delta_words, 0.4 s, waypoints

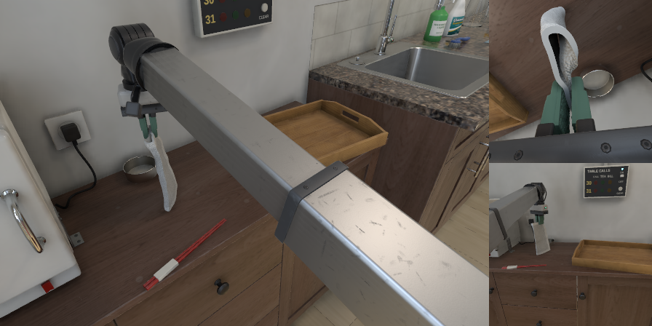R -222 329 609, -3 100 -1, -95 -3 -30, 7. Camera 530, -2 57 82, 100 3 0

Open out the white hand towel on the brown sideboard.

R left 91 up 6 near 48 tipnear 2 ccw 17 tipleft 4 close 2
